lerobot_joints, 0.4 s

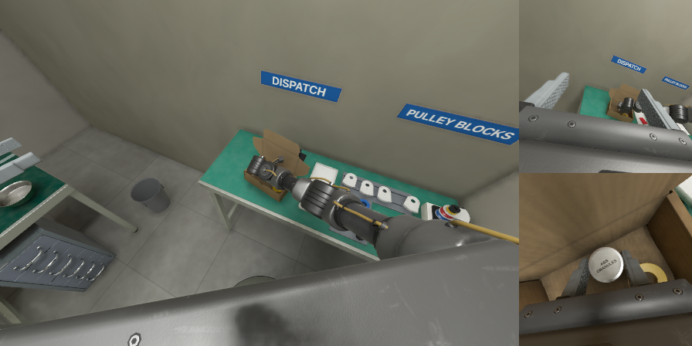R joints 42 -1 -55 42 0 -80 -74, 634 -179 23, 27 -49 -83, -88 -48 0, 50. L joints -16 54 53 128 -53 18 -92, 438 420 517, 77 -63 -7, -61 -77 16, 110. Torso joints 897. Base. Head -9 54. Camera 122 -11 783, 58 -9 -81, -15 -99 0
{"right_j1.pos": 41.8, "right_j2.pos": -0.7, "right_j3.pos": -55.1, "right_j4.pos": 41.9, "right_j5.pos": -0.5, "right_j6.pos": -79.9, "right_j7.pos": -73.9, "right_grip.pos": 46, "left_j1.pos": -15.6, "left_j2.pos": 54.1, "left_j3.pos": 52.7, "left_j4.pos": 128.0, "left_j5.pos": -53.3, "left_j6.pos": 17.9, "left_j7.pos": -92.2, "left_grip.pos": 100, "t1.pos": 896.9, "forward.pos": 0.0, "left.pos": 0.0, "turn_left.pos": 0.0, "pan.pos": -8.9, "tilt.pos": 54.0}

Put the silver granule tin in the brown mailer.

{"right_j1.pos": 41.8, "right_j2.pos": -0.7, "right_j3.pos": -55.1, "right_j4.pos": 42.1, "right_j5.pos": -0.5, "right_j6.pos": -80.0, "right_j7.pos": -73.9, "right_grip.pos": 58, "left_j1.pos": -15.6, "left_j2.pos": 54.1, "left_j3.pos": 52.7, "left_j4.pos": 128.0, "left_j5.pos": -53.3, "left_j6.pos": 17.9, "left_j7.pos": -92.1, "left_grip.pos": 100, "t1.pos": 896.9, "forward.pos": 0.1, "left.pos": 0.0, "turn_left.pos": 0.0, "pan.pos": -8.9, "tilt.pos": 54.0}
